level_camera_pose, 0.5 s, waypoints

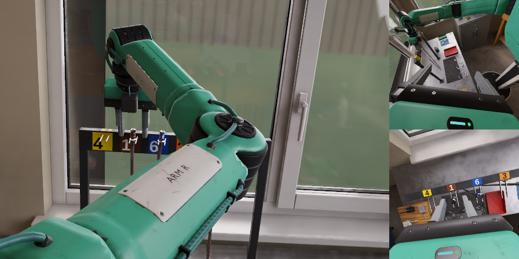R -116 313 909, 1 96 30, 100 0 -2, 42. L -515 131 645, 82 56 -4, -30 36 -88, 110. Camera 1656, 2 31 95, 100 -7 0
R471578477501596530600500498042 L371533411582556496470536412110

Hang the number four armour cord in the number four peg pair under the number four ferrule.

R485566474500595530600500499042 L371533411582557496470536412110
